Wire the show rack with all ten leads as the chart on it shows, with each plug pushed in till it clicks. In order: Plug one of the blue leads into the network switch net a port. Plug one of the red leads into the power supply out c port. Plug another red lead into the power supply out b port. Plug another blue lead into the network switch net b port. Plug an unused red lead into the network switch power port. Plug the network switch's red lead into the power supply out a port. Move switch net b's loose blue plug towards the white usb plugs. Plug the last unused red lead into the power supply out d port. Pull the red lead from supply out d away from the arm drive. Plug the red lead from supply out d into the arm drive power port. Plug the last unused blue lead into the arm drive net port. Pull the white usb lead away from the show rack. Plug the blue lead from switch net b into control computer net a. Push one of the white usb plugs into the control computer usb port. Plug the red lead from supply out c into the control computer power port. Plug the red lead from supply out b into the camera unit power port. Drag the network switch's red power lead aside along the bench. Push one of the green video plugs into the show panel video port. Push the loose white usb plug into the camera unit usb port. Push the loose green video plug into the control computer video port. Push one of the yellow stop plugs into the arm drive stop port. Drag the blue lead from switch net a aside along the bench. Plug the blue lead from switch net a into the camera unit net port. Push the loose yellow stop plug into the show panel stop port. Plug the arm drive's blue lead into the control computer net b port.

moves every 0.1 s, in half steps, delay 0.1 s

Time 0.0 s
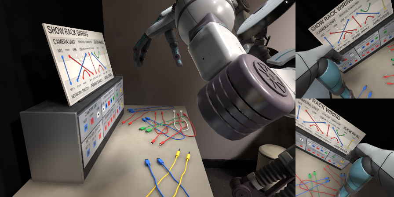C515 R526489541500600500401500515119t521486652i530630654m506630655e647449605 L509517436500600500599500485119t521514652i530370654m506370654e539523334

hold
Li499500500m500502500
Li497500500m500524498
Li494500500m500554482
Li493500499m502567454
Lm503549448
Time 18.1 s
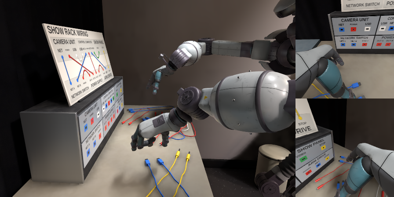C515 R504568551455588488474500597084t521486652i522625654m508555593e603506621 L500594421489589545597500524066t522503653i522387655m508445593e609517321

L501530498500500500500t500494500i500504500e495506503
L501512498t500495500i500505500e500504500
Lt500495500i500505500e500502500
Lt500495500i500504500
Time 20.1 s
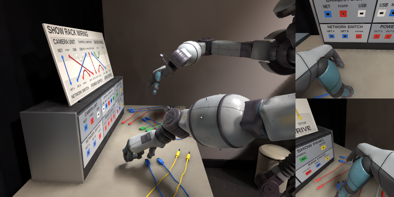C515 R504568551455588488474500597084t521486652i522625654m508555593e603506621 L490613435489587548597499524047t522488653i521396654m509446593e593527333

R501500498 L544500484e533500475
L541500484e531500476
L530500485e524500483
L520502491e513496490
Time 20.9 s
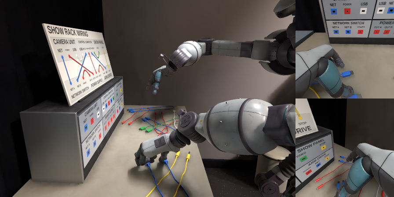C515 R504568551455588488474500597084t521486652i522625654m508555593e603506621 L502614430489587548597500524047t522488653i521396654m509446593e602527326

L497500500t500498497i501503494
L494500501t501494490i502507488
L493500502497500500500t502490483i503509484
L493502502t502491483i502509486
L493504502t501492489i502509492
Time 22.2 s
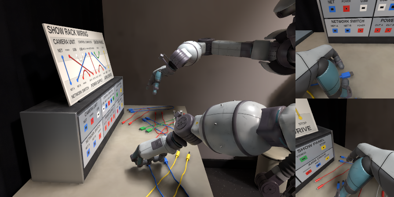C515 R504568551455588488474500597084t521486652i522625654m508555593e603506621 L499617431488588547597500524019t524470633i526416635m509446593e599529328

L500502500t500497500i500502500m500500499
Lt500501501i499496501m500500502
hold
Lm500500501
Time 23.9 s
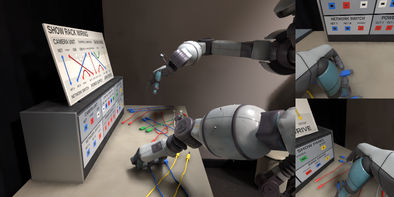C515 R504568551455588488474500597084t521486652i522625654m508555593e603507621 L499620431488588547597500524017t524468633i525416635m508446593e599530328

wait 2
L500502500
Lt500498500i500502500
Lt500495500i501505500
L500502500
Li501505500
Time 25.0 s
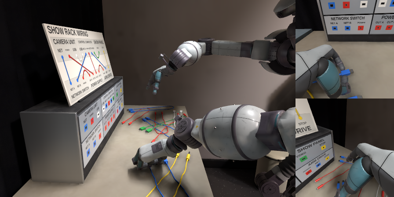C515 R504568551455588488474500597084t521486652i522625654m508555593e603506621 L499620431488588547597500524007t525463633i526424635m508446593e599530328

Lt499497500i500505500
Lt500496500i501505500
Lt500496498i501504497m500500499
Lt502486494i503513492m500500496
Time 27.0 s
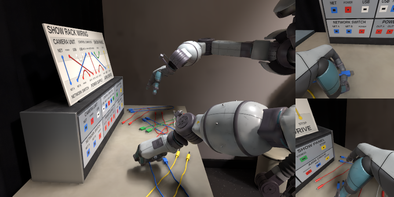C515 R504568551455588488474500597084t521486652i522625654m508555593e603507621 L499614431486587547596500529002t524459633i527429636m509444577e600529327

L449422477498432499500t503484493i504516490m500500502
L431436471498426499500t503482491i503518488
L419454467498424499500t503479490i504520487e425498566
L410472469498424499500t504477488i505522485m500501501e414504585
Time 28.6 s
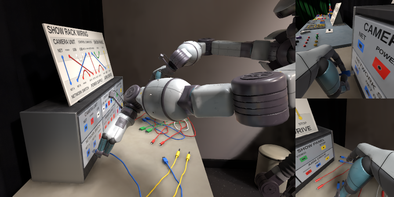C515 R504568551455588488474500597084t521486652i522625654m508555593e603507621 L455600420452588505509500600002t524459633i528429636m509443576e566532368

Lm500500502
hold
hold
hold
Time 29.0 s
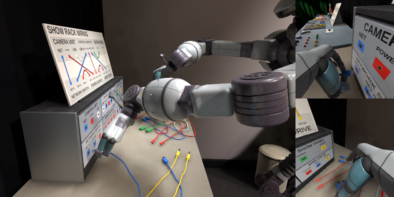C515 R504568551455588488474500597084t521486652i522625654m508555593e603507621 L455599419452588505509500600002t525459633i528429636m509443578e566532368

L497500498497500500500
L495500496494498501500
L492498497493498499500
L491498498491498498500
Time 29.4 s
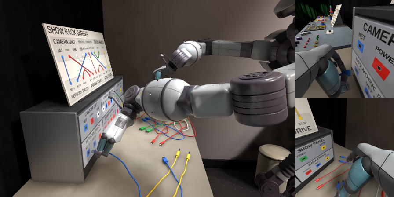C515 R504568551455588488474500597084t521486652i522625654m508555593e603507621 L454599418452588501508503600002t525459633i528429636m509443578e565532369

L490498500491500498500
L493500499
L493500499
L493502499
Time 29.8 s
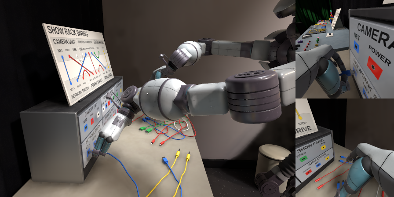C515 R504568551455588488474500597084t521486652i522625654m508555593e603507621 L453599418453588498508507599002t525459633i528429636m509443578e564532372

L494502501500498500500
L496500502500496500500
L495500503500494500500t502487495i502513492m500501501
L492500504500492500500t503484493i503516490
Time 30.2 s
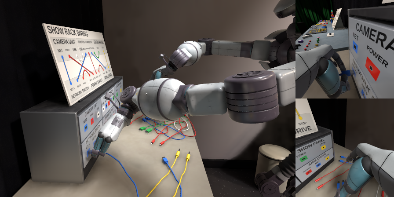C515 R505568551455588488474500597084t521486652i522625654m508555593e603507621 L452599418453588497506507600002t525459633i528429636m509443578e563532373

L489500504500492500500t503482491i503518488
L486500504500494500500t505479490i505520487
L482500504500496500500t505477488i505523485
L480500502t507475486i506525483
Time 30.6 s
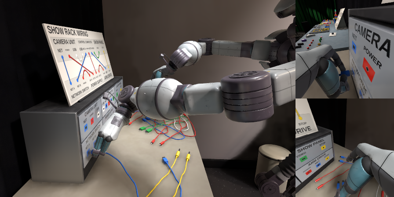C515 R505567551454588488474500597084t521486652i522625654m508555593e603507621 L451599419453588494501507600002t523459633i527429636m509444579e561533377

L480500502e493492515
L480500502t505475486
L479498501
L479500501
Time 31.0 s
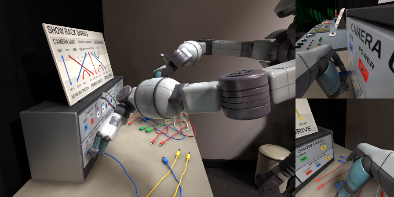C515 R505567551454588488474500597084t521486652i522625654m508555593e603506621 L449599419453588494500507600001t521458633i527429636m509444579e561532378

L479500504
L481500505
L482498504
hold
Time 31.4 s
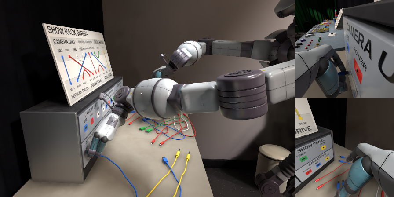C515 R505568551455588488474500597084t521486652i522625654m508555593e603506621 L447600419453588494500507600001t518458632i527429636m509444579e560533380

hold
hold
hold
L495496503
L500494503
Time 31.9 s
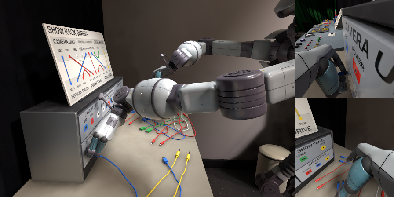C515 R505568551454588488474500597084t521486652i522625654m508555593e603506621 L447600419453588494500507600001t518458632i527429636m509444579e560533380

L507496501
L514498498
L520500498t508477487i505524483
L520498498t508481490i505520486m500499498
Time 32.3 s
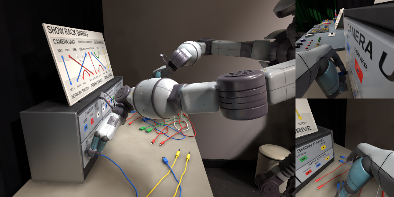C515 R504568551455588488474500597084t521486652i522625654m508555593e603506621 L449600419453588494501507600001t519458632i527429636m509444579e561533378

L517500498t507484492i503517489m500499497
L511500499t506488495i502513492
L504500501t505489495i502512493m500500499
Lm500500501
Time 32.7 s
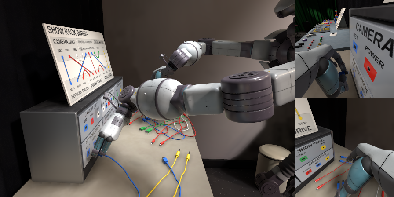C515 R504568551455588488474500597084t521486652i522625654m508555593e603506621 L452599419453588494501507600001t521458633i529429636m509443576e562533376

hold
hold
L500488500m500501502e498486499
L505478504
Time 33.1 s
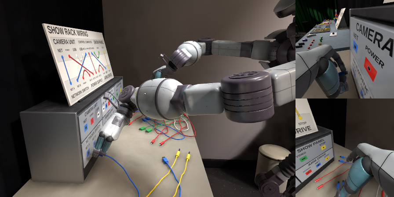C515 R504568551455588488474500597084t521486652i522625654m508555593e603506621 L452599419453588494501507600002t521458633i528429636m509443577e562533376

L525484523t504487494i502513492
L549506541500504500500t504489495i501512493
L560528553500520500500t504488494i501513492
L565546554503540500500t504485493i502515491e526512451
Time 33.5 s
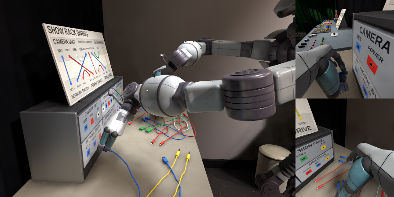C515 R504568551455588488474500597084t521486652i522625654m508555593e603506621 L457597424453588495502507600001t521458633i529429636m509444579e562532374

L560554547506560499500t505481491i504518489e541506425
L553554537508574499500t505479489i503520487e552504411
L542558528508576496500t505477488i499521486e556504414
L531558522508568496500t507475486i504524483e549510432
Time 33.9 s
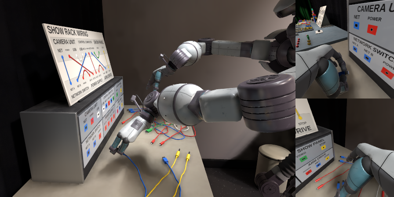C515 R504568551455588488474500597084t521486652i522625654m508555593e603506621 L470608435455588516541504591001t521458632i529430636m509444579e570534361

L516546512507544498500t507475486e532506456
L506532502504520501500
L500518500
L500508500t507476487i505523484
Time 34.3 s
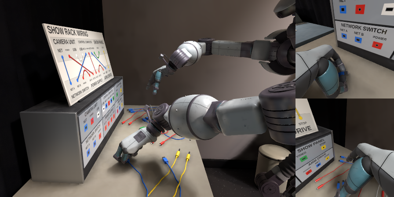C515 R504568551455588488474500597084t521486652i522625654m508555593e603507621 L475617439465588532569501573001t519458633i527429636m509444579e577535352

Lt507480489i504520486m500499499
Lt507479488i505521485
L498504499t507476486i505523483
Lt507475486i505524483
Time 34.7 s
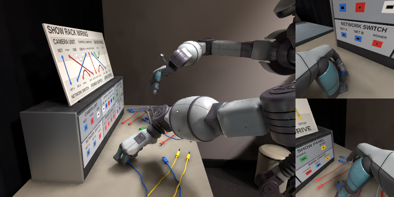C515 R504568551455588488474500597084t521486652i522625654m508555593e603507621 L475618439465588533569500572001t520458632i527429636m509443578e577536352

Lm500501501
Lt506481490i504519488
Lt502493497i501507496m500499500
Lt500501500i500499500m500499499
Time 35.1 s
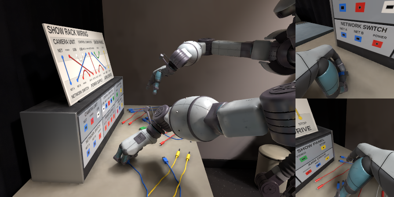C515 R504568551455588488474500597084t521486652i522625654m508555593e603507621 L475618439465588533569500572001t519458632i527430636m509444579e577536352

hold
Lt500501500i500499500
L500500500t500501500i500499500
Lt500503500i499497500
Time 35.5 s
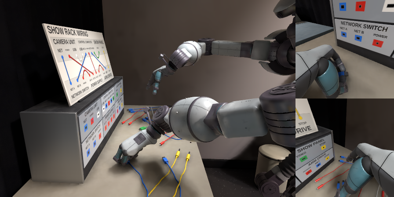C515 R504568551455588488474500597084t521486652i522625654m508555593e603507621 L475619439465588533569500572004t519460633i527428637m509443578e577536352

Lt502507500i499491499m500501504
Lt504510501i499489498m500503509
Lt504509501i499490499m500500509
Lt503504501m500500507
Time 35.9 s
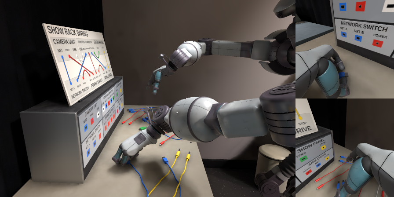C515 R504568551455588488474500597084t521486652i522625654m508555593e603507621 L475619439465588533569500572018t522469633i526417635m509446585e577536352

Lt502500500m500500507
Lt501498500
hold
hold
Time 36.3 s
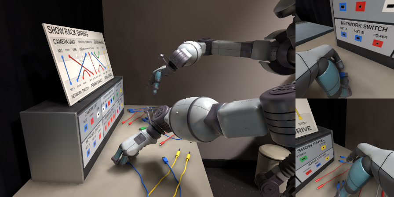C515 R504568551455588488474500597084t521486652i522625654m508555593e603507621 L475619439465588533569500572019t524469633i525415635m509446592e577536352

L500494500m500500501
L501484498500502500500
L504470495500504500500
L509460489498506499500
L517458478500508497500e520470468
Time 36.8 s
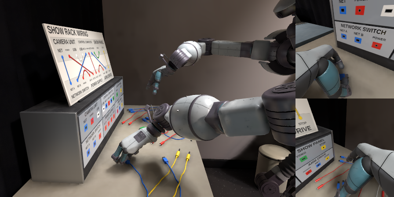C515 R504568551455588488474500597084t521486652i522625654m508555593e603507621 L475615438465588534570500572018t524469633i525415635m509446593e578535350

L526464467500508497500e530470460
L529476464498506499500e532478459
L525486469500506500500
L517492478
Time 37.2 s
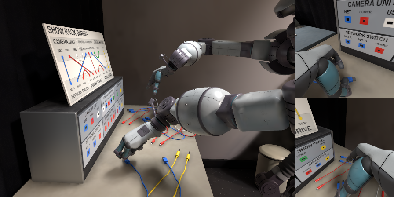C515 R504568551455588488474500597084t521486652i522625654m508555593e603506621 L480608432468588534573500568018t524469633i525414635m509446593e583529342

L510496487
L505498494498502499500
L501500498
hold
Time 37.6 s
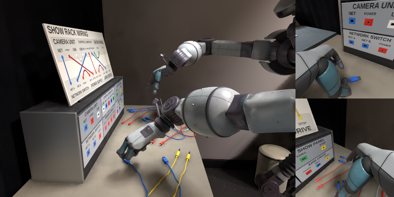C515 R504568551455588488474500597084t521486652i522625654m508555593e603507621 L483607429469588535575500566018t524469633i525414635m509446593e587528339

hold
L496506505t500499500
L491512511502502501500t501495498i501505498m500500499
L484524520503508500500t500499500i500502500m499500500
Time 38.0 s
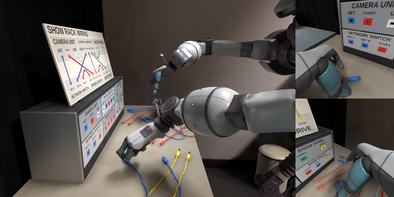C515 R504568551455588488474500597084t521486652i522625654m508555593e603506621 L482607430469588535575500566018t524468633i525415635m509446593e587528339

L480532525504512501500t500497499i500503499
L483540522503510502500t500491497i501509497m500500497e486516517
L486542517t500501500i500500501m501500500e486514517
L493536509t500497499i500505499m501500499
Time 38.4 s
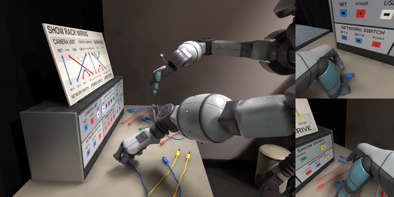C515 R504568551455588488474500597084t521486652i522625654m508555593e603507621 L479615434471588539580499560007t524462631i526422633m508446591e584532342

L499528504t500505502i499495502m500500502
L500518500
L500508500
L500504500
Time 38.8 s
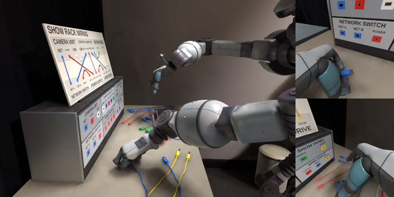C515 R504568551455588488474500597084t521486652i522625654m508555593e603507621 L478620435471587539580499560013t524465633i526418635m509446593e583535344

hold
Lt500499500i500502500
Lt500496500i501505500
hold
Li501505500
Li500505500
